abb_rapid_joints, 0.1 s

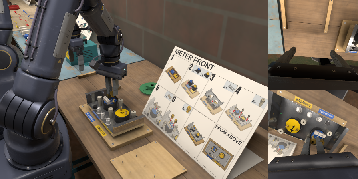R joints -41 37 -10 107 -15 48 -166, 385 -11 112, 0 0 -100, -48 88 -1, 17. L joints -16 6 -14 124 -24 53 17, 335 238 151, 1 0 -100, 1 -100 0, 110. Torso joints 472. Base. Camera 15 -777 595, 45 74 -49, 85 -52 0
T_ROB_R: MoveAbsJ [-41.2,36.8,-10.4,107.3,-14.8,48.2,-165.5], vmax, fine, tool0;
T_ROB_R: g_MoveTo 16.7;
T_ROB_L: MoveAbsJ [-16.1,5.9,-14.3,124.3,-23.8,52.8,17.2], vmax, fine, tool0;
T_ROB_L: g_MoveTo 110.0;
Set_torso [472.4];
Set_base [0.0,0.0,0.0];

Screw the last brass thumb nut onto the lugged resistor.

T_ROB_R: MoveAbsJ [-39.5,37.1,-8.6,107.3,-16.3,47.9,-164.4], vmax, fine, tool0;
T_ROB_R: g_MoveTo 0.0;
Set_base [-0.1,0.0,0.0];
